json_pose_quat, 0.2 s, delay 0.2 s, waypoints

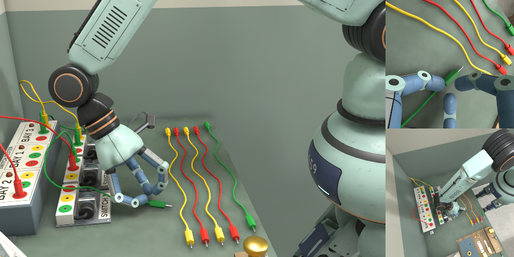R 424 58 22, -49 21 -85, -5 96 27, 17, tips 0 -16 133, 14 8 133, -15 9 132. Base. Camera 455 749 483, -14 -90 -42, -99 15 0
{"arm": {"position": [0.424, 0.058, 0.022], "rotation": [0.249, 0.057, -0.959, -0.125], "gripper": 0.017, "thumb": [0.000, -0.016, 0.133], "index": [0.014, 0.008, 0.133], "middle": [-0.015, 0.009, 0.132]}, "base": [0.000, 0.000, 0.000]}

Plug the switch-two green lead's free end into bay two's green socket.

{"arm": {"position": [0.421, 0.059, 0.010], "rotation": [0.246, 0.050, -0.960, -0.127], "thumb": [0.000, -0.015, 0.132], "middle": [-0.014, 0.009, 0.133]}, "base": [0.000, 0.000, -0.001]}
